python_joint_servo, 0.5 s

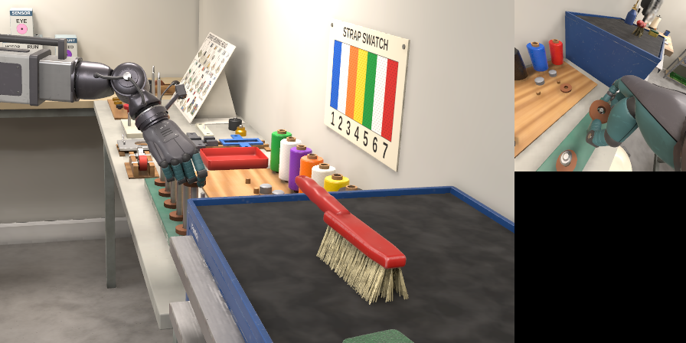R joints 15 88 43 -27 -54 76, 666 -223 146, 35 9 -93, 26 -96 0, 18, tips 17 21 105, 17 75 105, 7 33 76, -8 29 69, -17 31 61. Torso joints 607. Base. Camera 404 -1589 589, 26 92 -28, 96 -26 4
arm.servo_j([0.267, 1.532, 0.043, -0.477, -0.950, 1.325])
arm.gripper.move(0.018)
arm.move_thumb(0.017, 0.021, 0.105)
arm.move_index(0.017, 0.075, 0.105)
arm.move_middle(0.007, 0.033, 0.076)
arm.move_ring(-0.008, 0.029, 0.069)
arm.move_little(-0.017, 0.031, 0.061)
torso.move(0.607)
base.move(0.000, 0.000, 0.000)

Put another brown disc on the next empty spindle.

arm.servo_j([0.273, 1.392, 0.046, -0.523, -0.797, 1.421])
arm.gripper.move(0.003)
arm.move_thumb(0.018, 0.025, 0.104)
arm.move_index(0.018, 0.070, 0.104)
arm.move_middle(0.007, 0.034, 0.076)
arm.move_ring(-0.009, 0.030, 0.067)
arm.move_little(-0.016, 0.031, 0.062)
